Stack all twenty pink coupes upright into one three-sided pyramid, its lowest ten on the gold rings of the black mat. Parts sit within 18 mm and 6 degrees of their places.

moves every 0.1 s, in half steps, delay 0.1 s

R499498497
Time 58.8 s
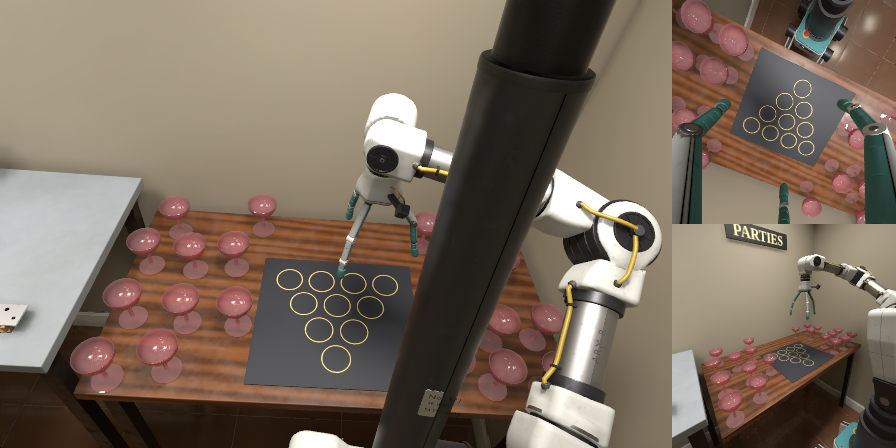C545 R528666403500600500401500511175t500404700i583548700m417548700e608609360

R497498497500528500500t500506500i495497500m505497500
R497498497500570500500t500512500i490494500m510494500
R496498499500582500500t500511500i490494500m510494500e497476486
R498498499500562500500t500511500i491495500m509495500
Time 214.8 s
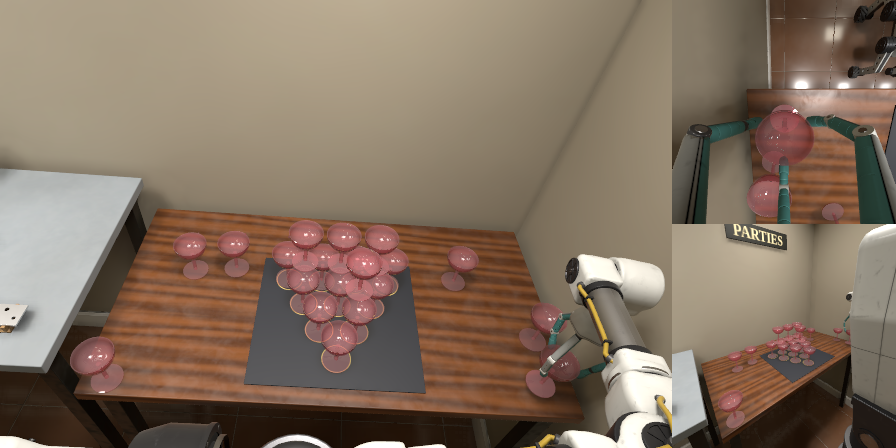C545 R634709369500600500414500551074t500458699i538522699m462521699e593624285

R400398530
R394402534
R390406535
R387410536
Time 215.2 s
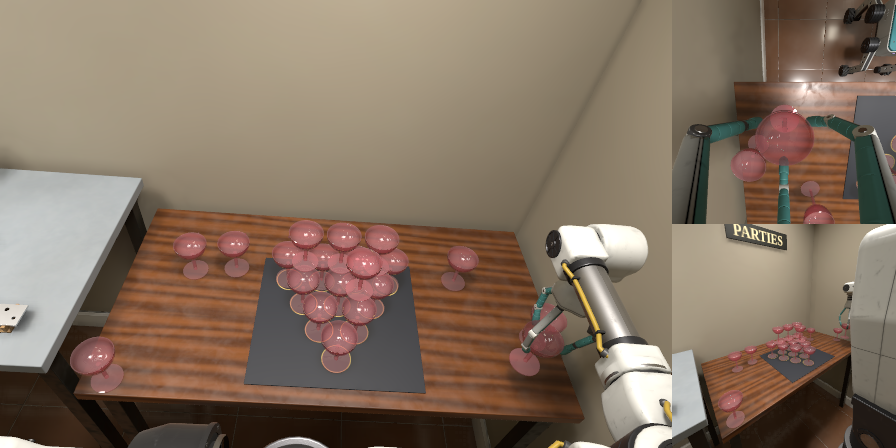C545 R620695373500600500414500551074t500458699i538522699m462521699e593623284

R383414536
R380420538
R379424540
R379428540
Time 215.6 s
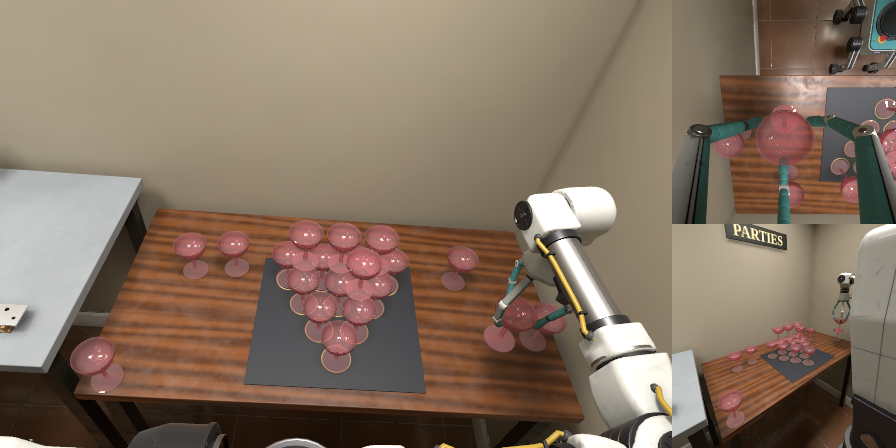C545 R601682380501600500414500551074t500458699i538522699m462521699e592621289

R378432539
R373436539
R371440541
R370446542
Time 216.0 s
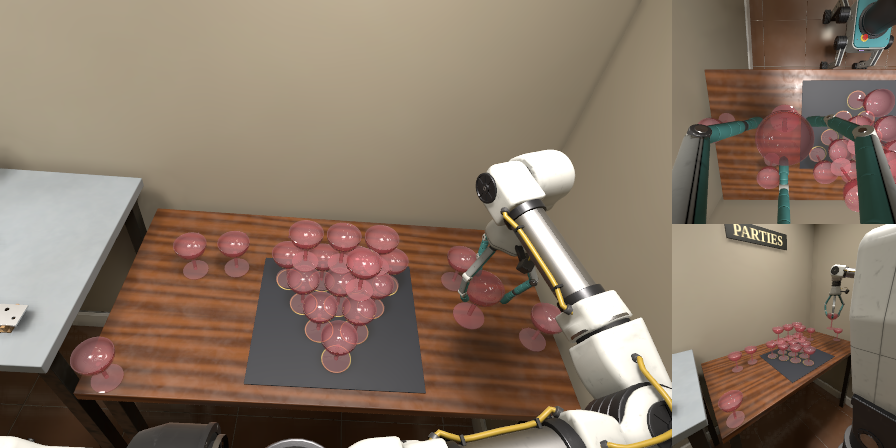C545 R579671387501600500414500551074t500458699i538522699m462521699e591618298

R368450542e476446566
R368456542e473434563
R366458541
R365464543i495496499m506498499
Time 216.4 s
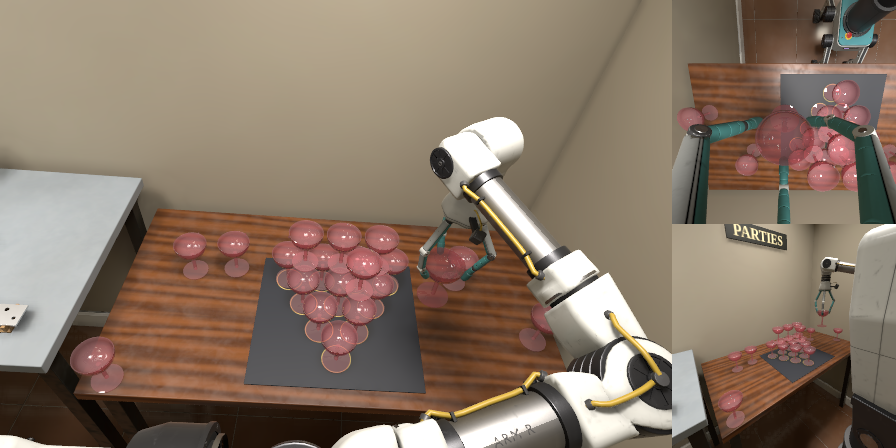C545 R561665394500600500414500551074t500458699i538522699m462521699e586609309

R364470542
R363476544
R363482544
R361488543e445466582
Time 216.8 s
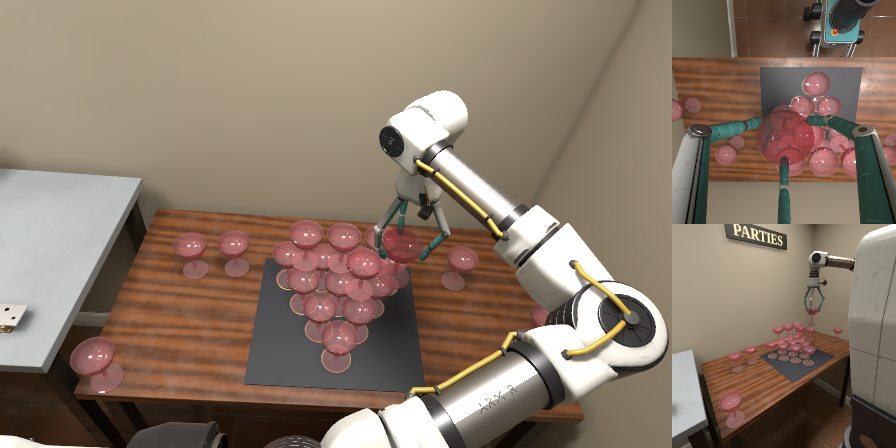C545 R539660401501600500414501551073t500458699i538521699m463522699e579602322

R363496544e441470581
R365500543e437474579
R381504536i494498500m504497500e443484569
R404506529e453492555
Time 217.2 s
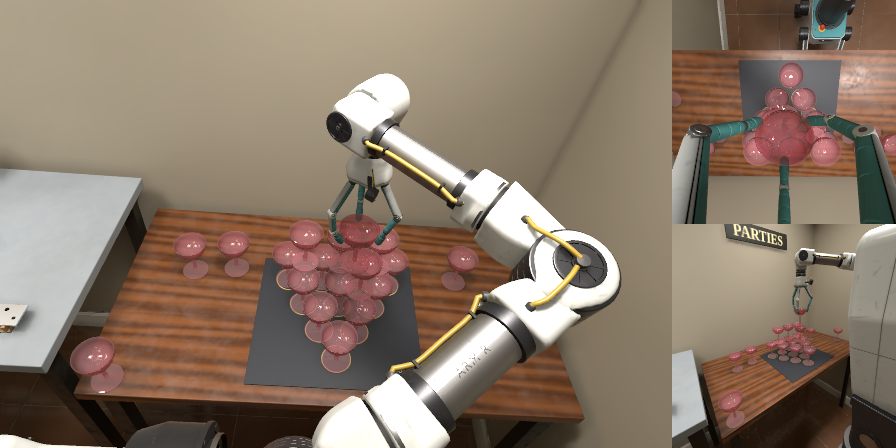C545 R518660408501600500414501551073t500458699i538521699m463522699e569597335

R431504520e466492537
R458502510e479498522
R477498505
hold
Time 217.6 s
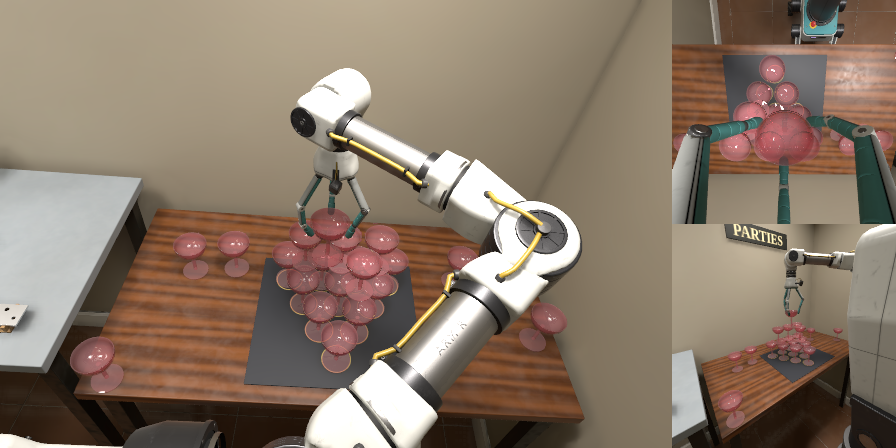C545 R507661412500600500414501551074t500458699i538522700m462521700e564596340

hold
hold
hold
R499518497
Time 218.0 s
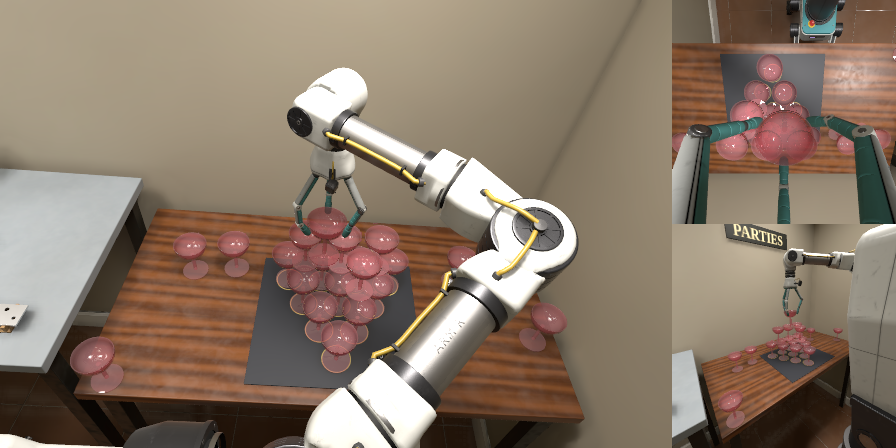C545 R506661412500600500414500551074t500458699i538522700m462521700e564596341

R499544497
R499580497
R499606497e511544504
R497616497e508546507
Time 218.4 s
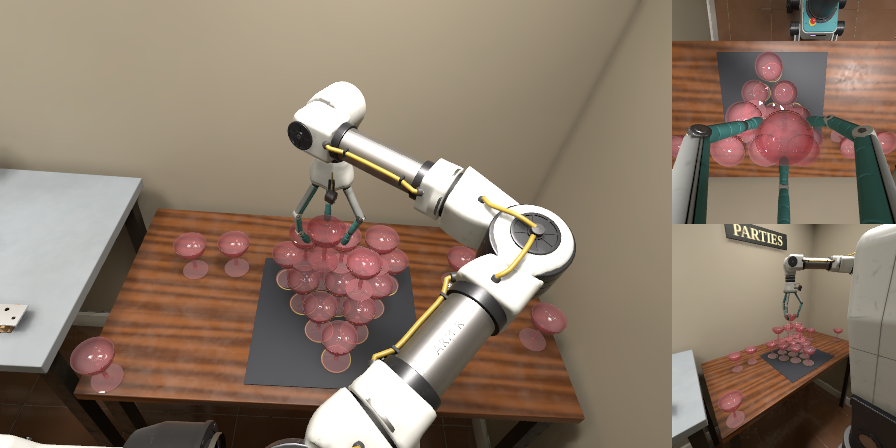C545 R506674412500600500414500551074t500458699i538522700m462521700e565601341

R497612497
R497590497
R497568497
R499542497i495496499m506498499
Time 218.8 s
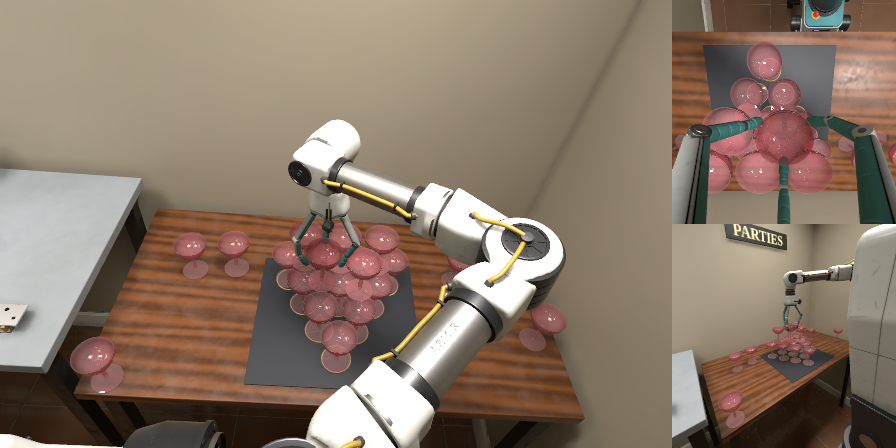C545 R506688412500600500414500551074t500458699i538522700m462521700e566607342

R497526497
hold
hold
hold
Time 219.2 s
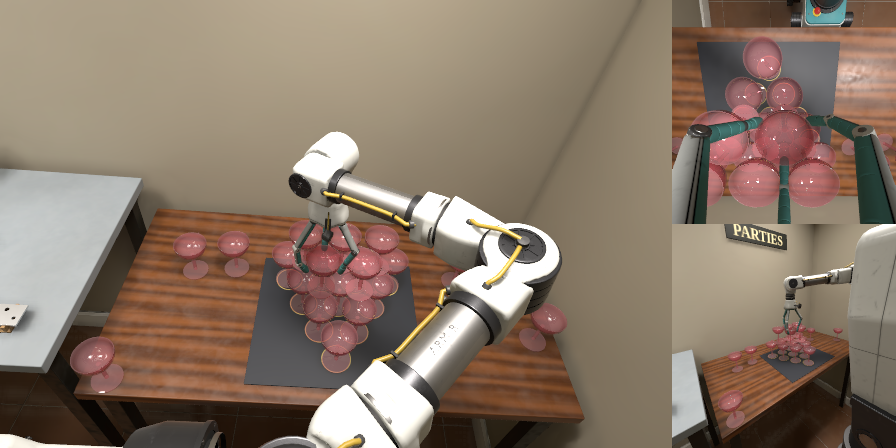C545 R506692412500600500414500551073t500458699i538521700m463522699e566609343

R499496497
hold
Rt500504499i494497499m504497499
R498498499t500502500i497499500m502498500
Rt500500501i501500500m501500500
Rt500499500i501500500m500501500
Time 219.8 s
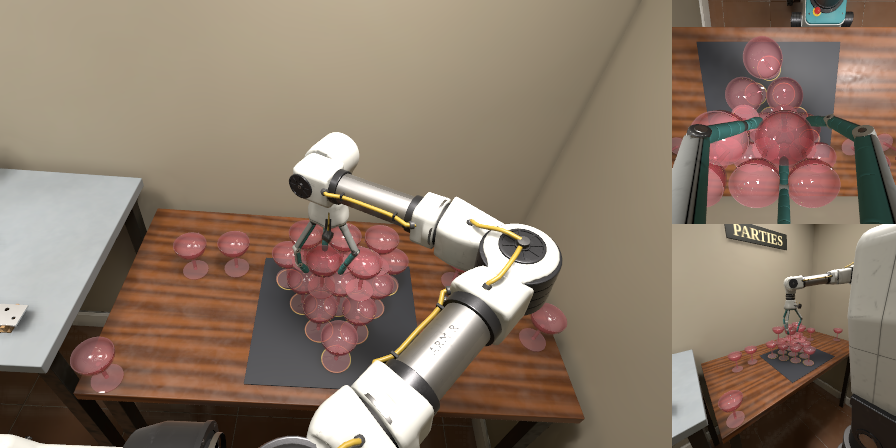C545 R506692412500600500414500551075t500457700i539522700m462522700e566609342

R497498497t500498500i502500500m499501500
R497494497t500497500i502501500m498501500
R497488497t500497500i502502500m497502500
R499476497t500495500i504503500m495503500
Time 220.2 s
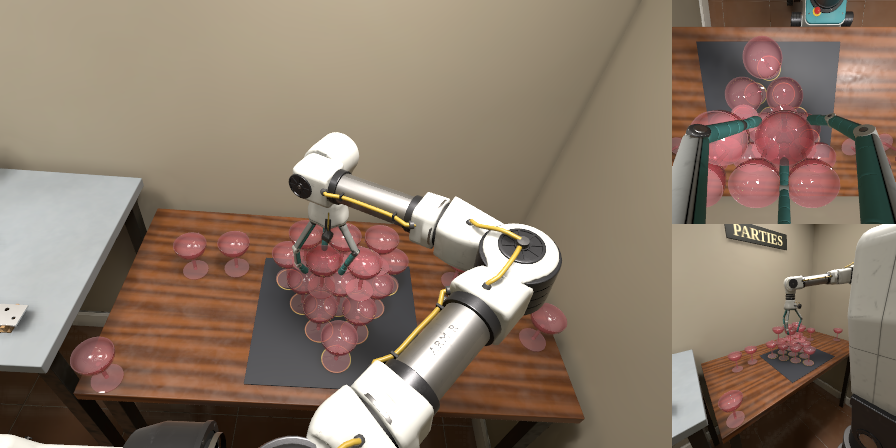C545 R506691412500600500414500551080t500454700i541523700m460523699e566609342

R499462497i503502500m496502500
R493438495t500497500e497474497
R484408492e492460497
R457400483e483456505
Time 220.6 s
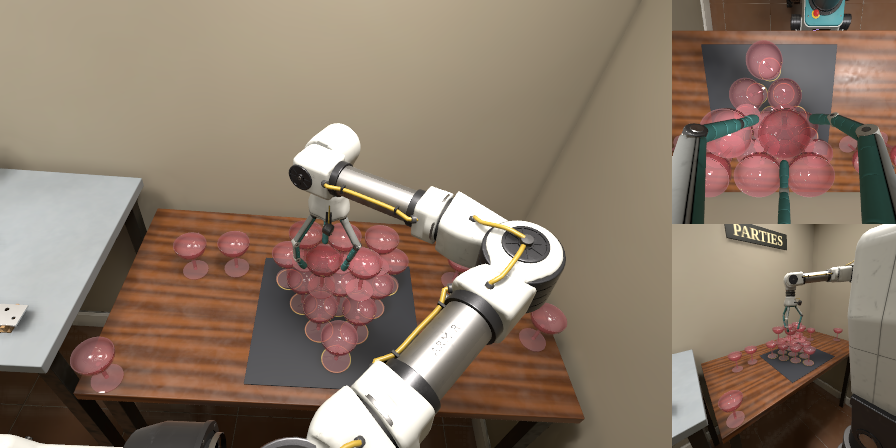C545 R505681412500600500414500551088t500450700i544525700m457525699e565605342

R424414468e474458514
R395446454e467466522
R377474447e456474533
R369498444e452484538
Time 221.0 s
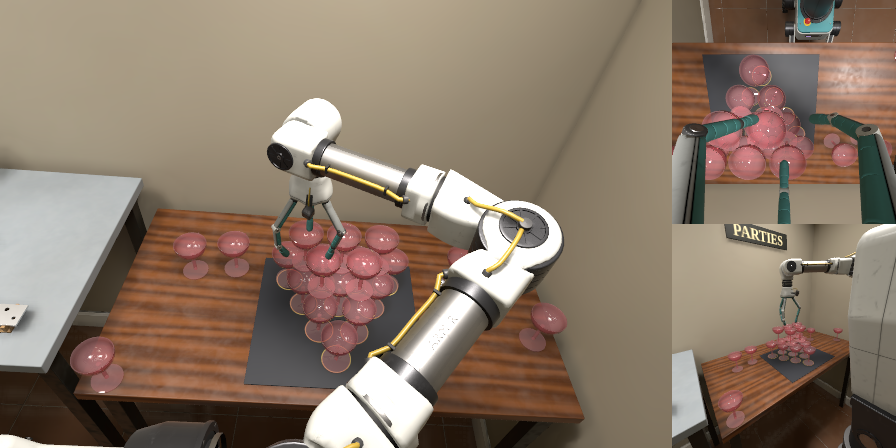C545 R489673405500600500414500551088t500450700i544525700m457525699e560599345

R367512444e446490542
R367524444e444494544
R369530444e436498547
R369534444e429500549
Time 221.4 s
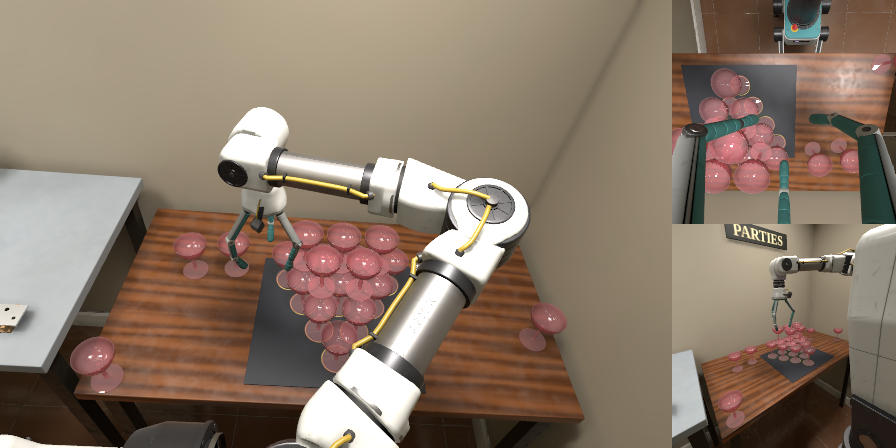C545 R469676396501600500414500551088t500450700i544525700m457525699e550597352

R369538444e425506549
R371540445e418508549
R371544445e412514549
R373544446e407510545
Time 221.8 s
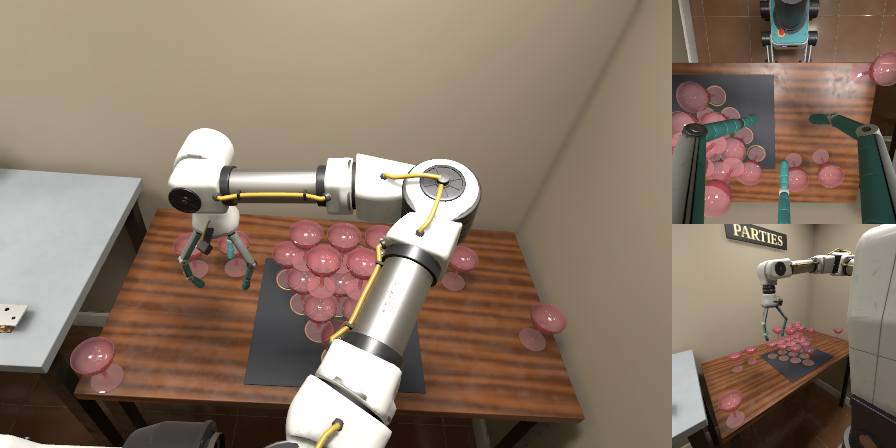C545 R451682389501600500414501551088t500450700i544525700m457525699e536597361

R373546446
R375548445
R375548446
R375550446
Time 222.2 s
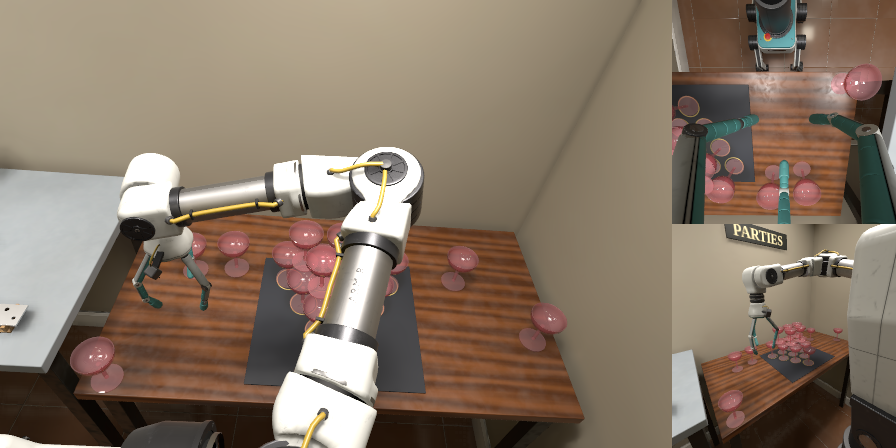C545 R428691379501600500414501551088t500450700i544525700m457525699e519599368

R375550446e389528526
R375550446e384530520
R375552446e380532514
R377550447e382536509
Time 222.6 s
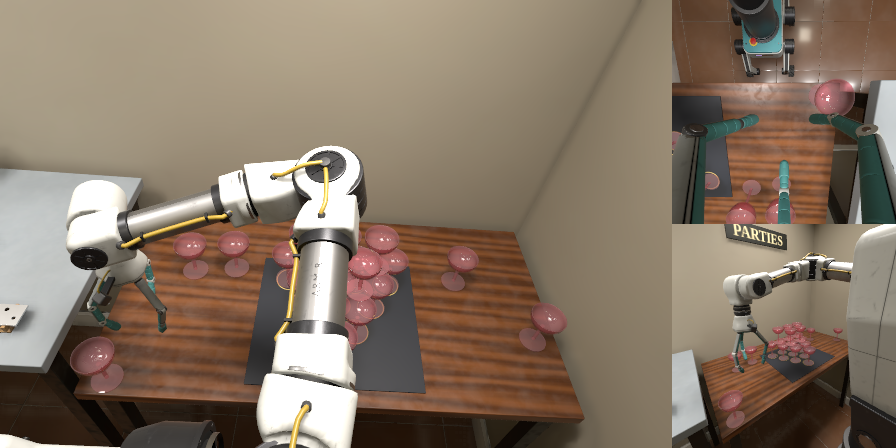C545 R411699372501600500414501551088t500450700i544525700m457525699e499604371

R379550448
R394546453
R414538463
R439526474
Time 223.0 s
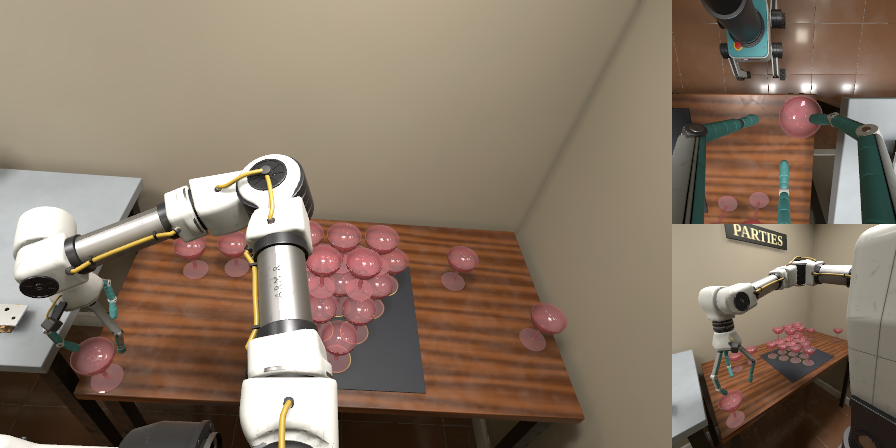C545 R393706365501600500414501551088t500450700i544525700m457525699e481610371

R464516483
hold
R491502495
hold
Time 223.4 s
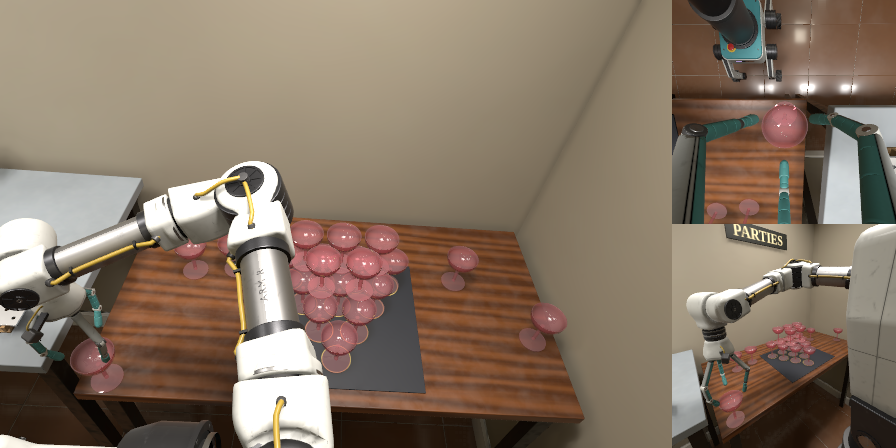C545 R389709363500600500414500551088t500450700i544525700m457525699e477612371

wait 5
R501500498
hold
hold
hold
R501520498e500504500
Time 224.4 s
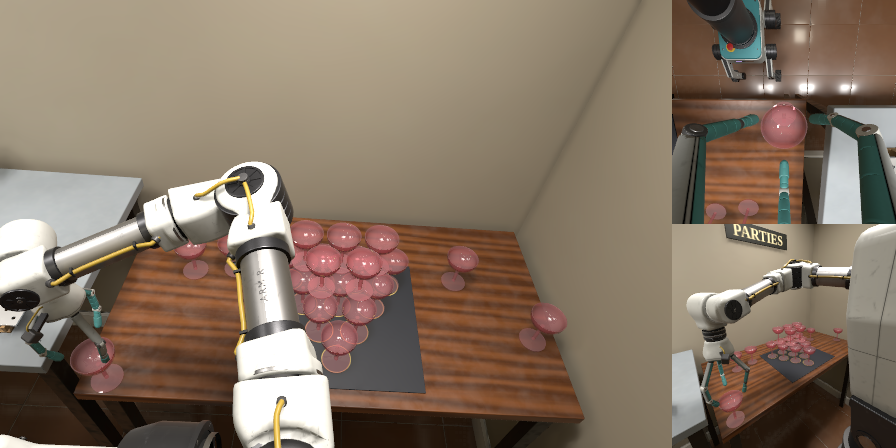C545 R389709363500600500414500551088t500450700i544525700m457525699e477612371

R501540496
R501552496
R501554498
R499542497
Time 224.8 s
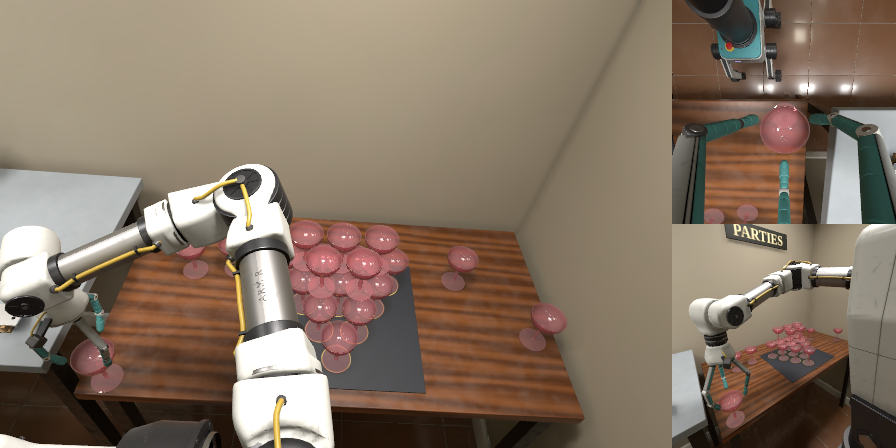C545 R389715363500600500414500551088t500450700i544525700m457525699e476615371

R500528500
R499514497
R499506497
hold
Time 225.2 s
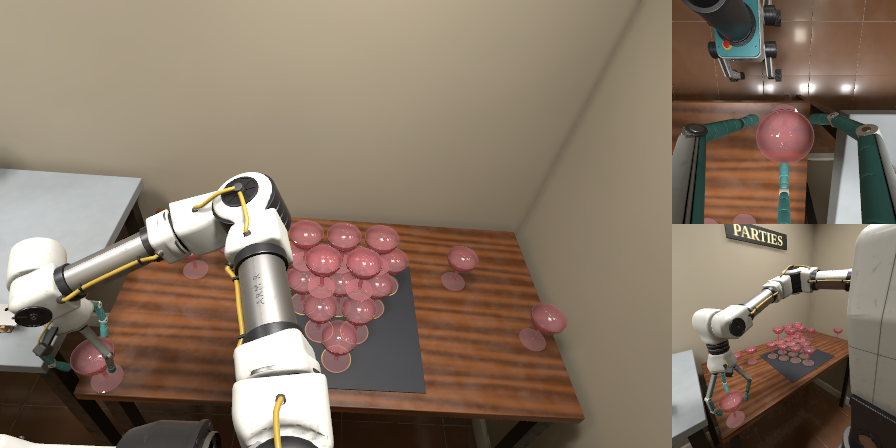C545 R389719363500600500414500551088t500450700i544525700m457525699e476617371

hold
hold
Rt500503500i497499500m502498500
Rt500505500i495498500m504497500
Rt500505500
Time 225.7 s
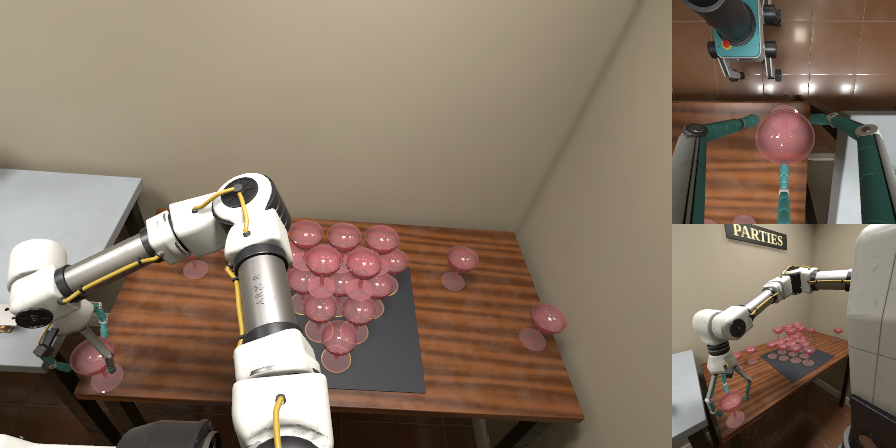C545 R389720363500600500414500551082t500453700i541524700m459524699e476617371

Rt500505500i496497500m504498500
Rt500502500i497498500
Rt500503499i495497499m505497499
R500496500t500503499i495497499
R508478501t500505499i494497499m506497499
R522456504
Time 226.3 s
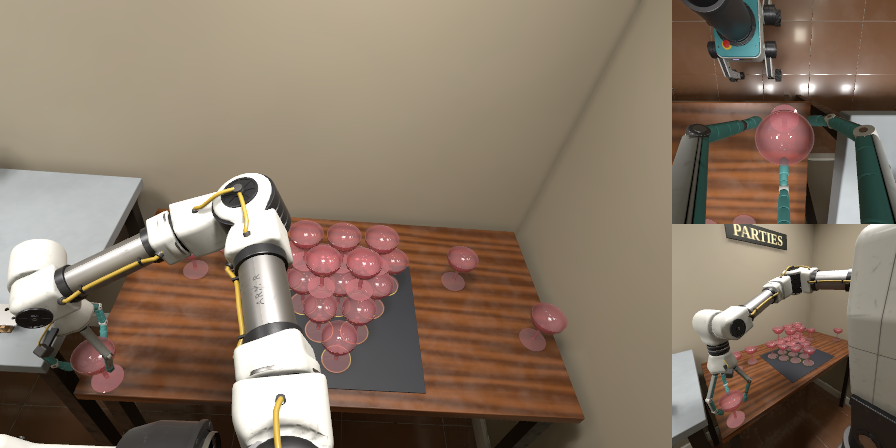C545 R389720363500600500414500551076t500456699i539522700m461522699e476617371

R546430508t500504500
R572414513
R593408519
R605408521e616436497
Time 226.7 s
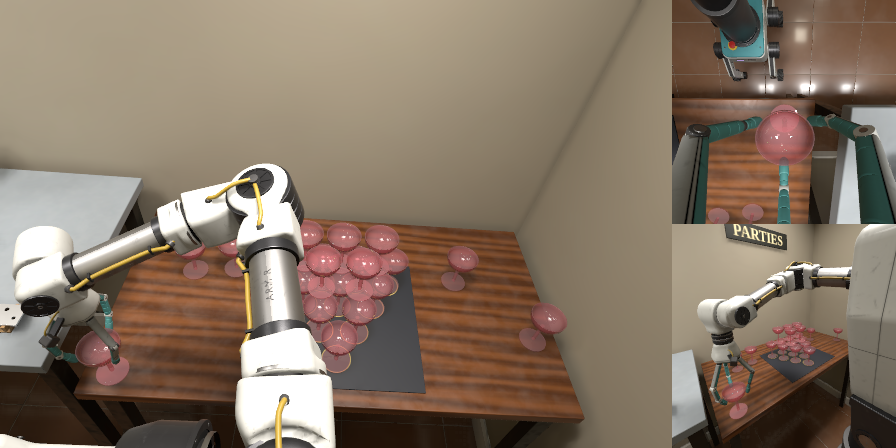C545 R399707365500600500414500551076t500456699i539523700m462522699e487610372

R613414524e622442491
R615418522e625444483
R617422523e625452477
R619424524e623456470
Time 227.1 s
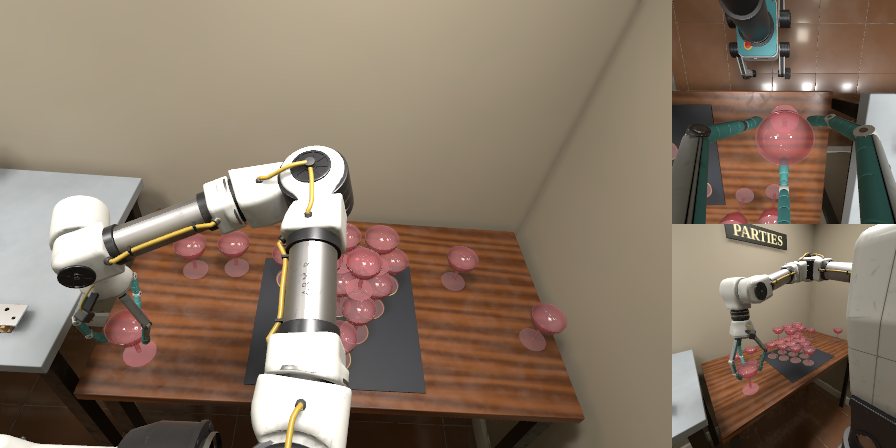C545 R417694369499600500414499551076t500456699i539523700m462522699e507600370

R621428524
R621430524
R623432525
R623434525
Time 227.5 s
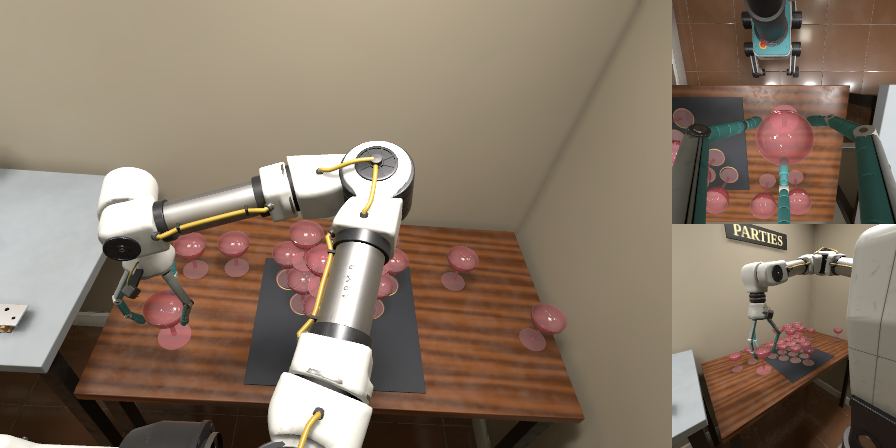C545 R435684373499600500414499551076t500456699i539523700m462522699e528595364

R625438526e615482439
R625440526e610488436
R627444526e605492432
R627446525e602498428
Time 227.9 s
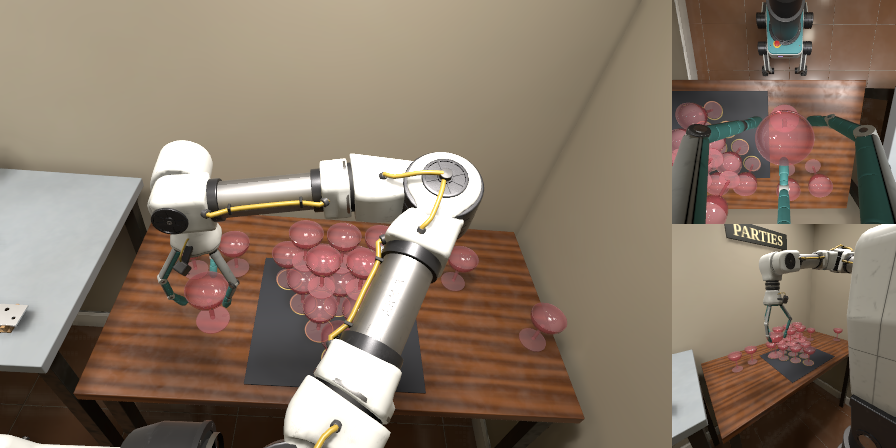C545 R455675378499600500414499551076t500456699i539523700m462522699e546593354

R628448527e597504426
R631450526e590510426
R630456528e584514426
R633460527e578518426
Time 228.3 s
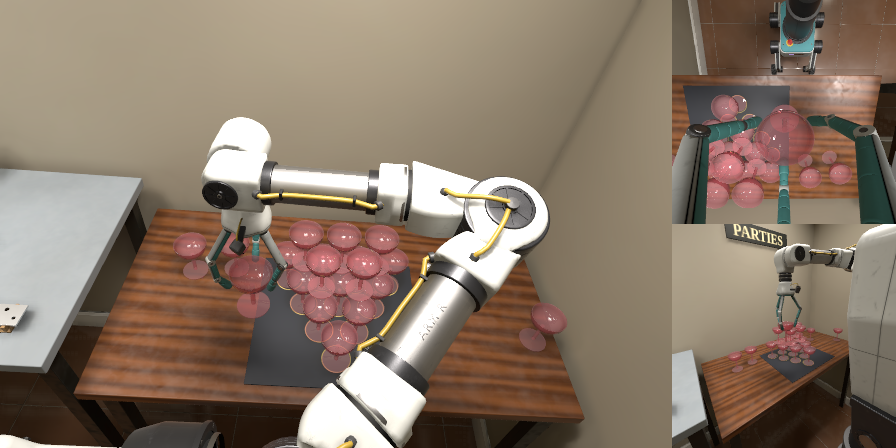C545 R476667383499600500414499551076t500456699i539523700m462522699e561594342

R633466527e571520428
R635470527
R633478527
R627486526
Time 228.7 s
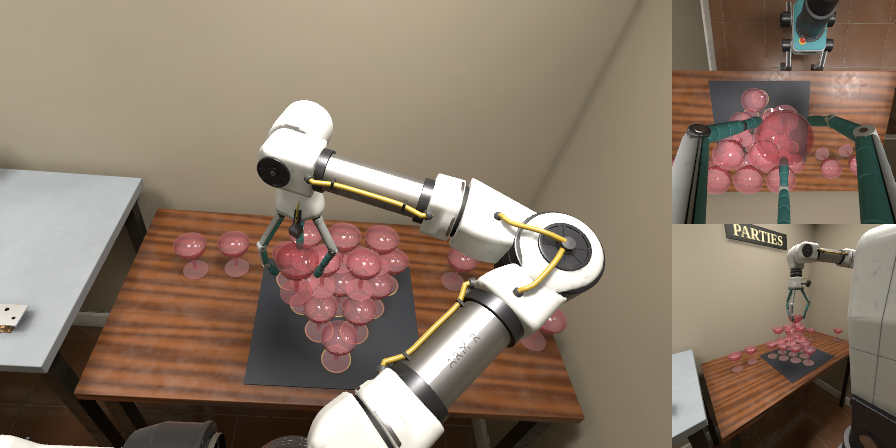C545 R498662388499600500414499551076t500456699i539523700m462522699e572597331

R605494521
R579498516
R550500509
R528500504
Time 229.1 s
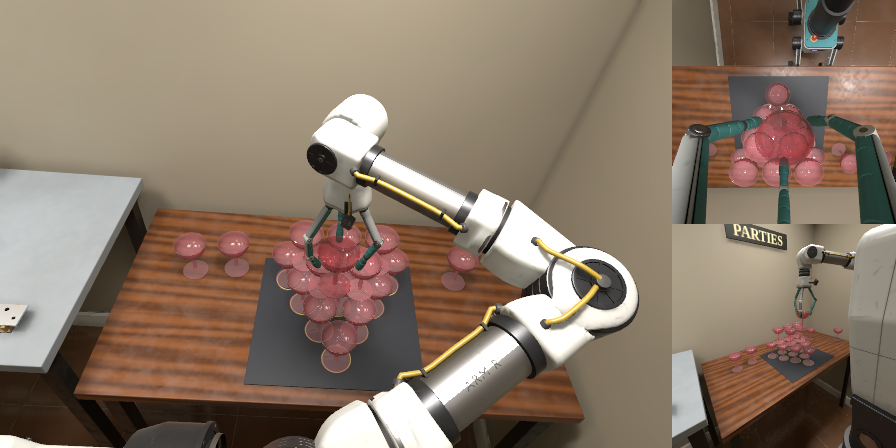C545 R515661391499600500414499551076t500456699i539523700m462522699e577601325

hold
hold
hold
hold
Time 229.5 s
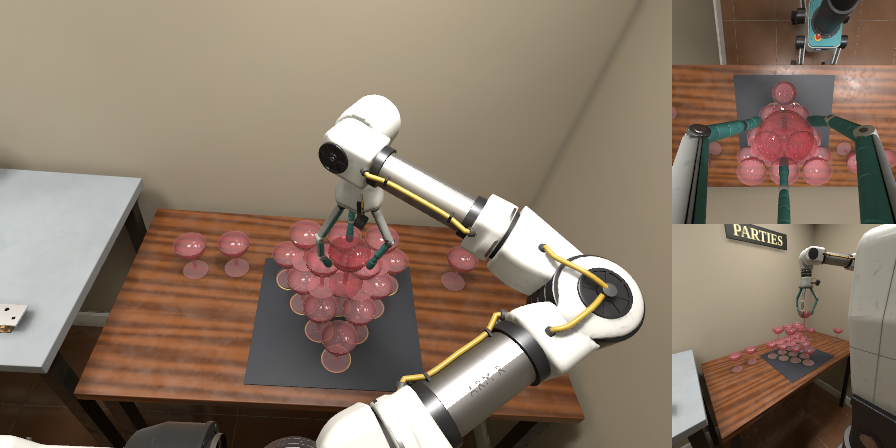C545 R518662392500600500414500551076t500456699i539523700m462522699e578602324

hold
hold
R496496499
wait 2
R495518496e504504495
R495542496
R497578497
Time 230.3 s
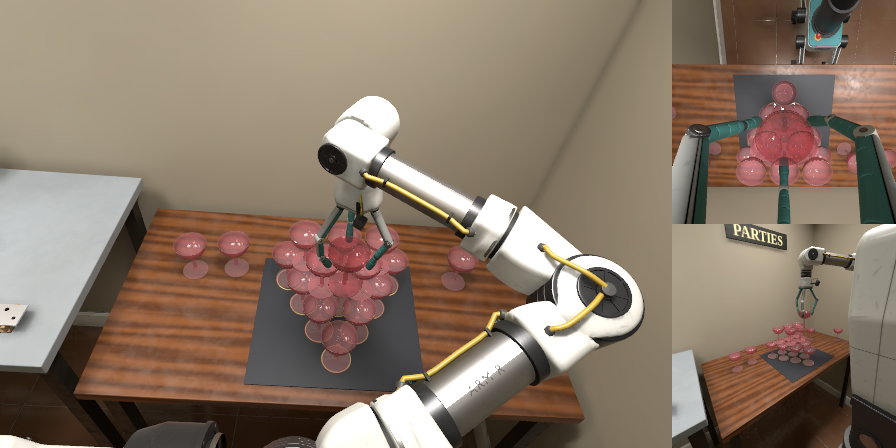C545 R518665392500600500414500551076t500456699i539523700m462522699e578602324

R498604499
R499616497
R497610497e510542497
R497590497e508530496
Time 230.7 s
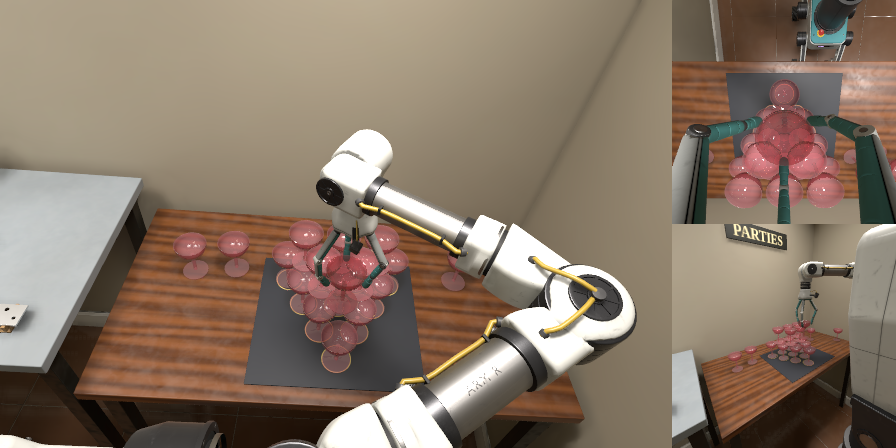C545 R518684392500600500414500551076t500456699i539523700m462522699e579609324

R497568497
R497544497
R497524497
hold
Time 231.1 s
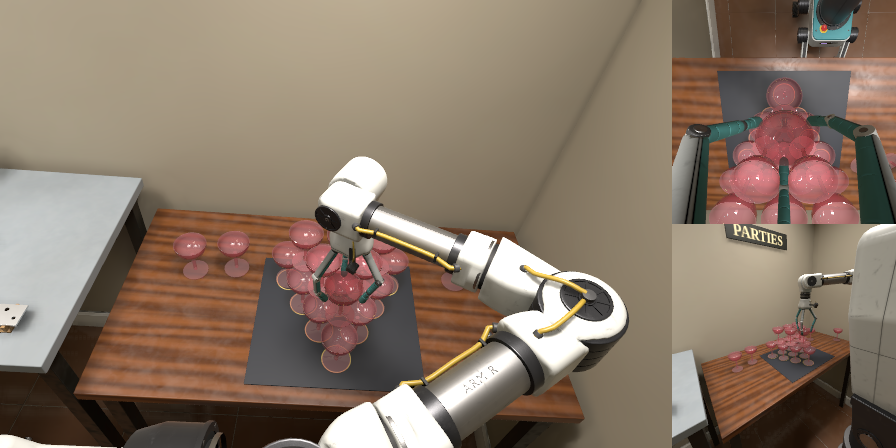C545 R518691392500600500414500551076t500456699i539523700m462522699e579611325

hold
R498498499
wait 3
R497498497t500503500i496497500m504497500
Rt500501500i499499500m501499500
Rt500499500i501500500m499500500
Ri501501500m499501500
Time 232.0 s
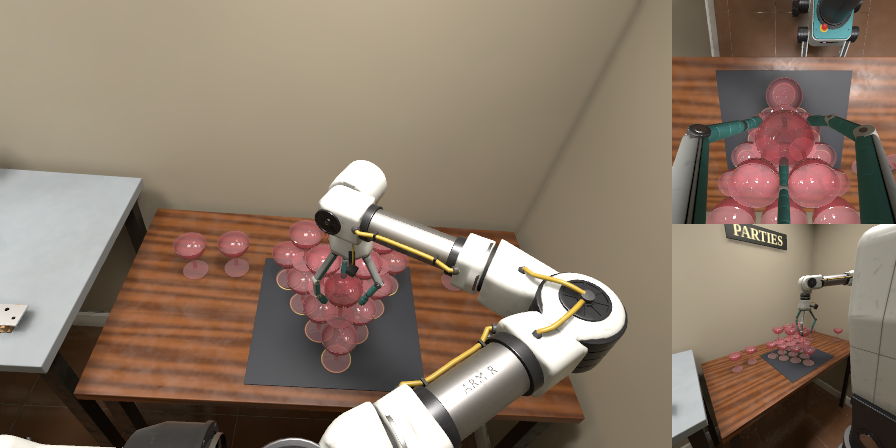C545 R517692392500600500414500551078t500455699i540523700m460522699e579612325

R499492497t500498500i502501500m498501500
R499482497t500497500i502501500m498502500
R498466499t500495500i504502500m496502500
R498454499m497502500
R497442497i501501500
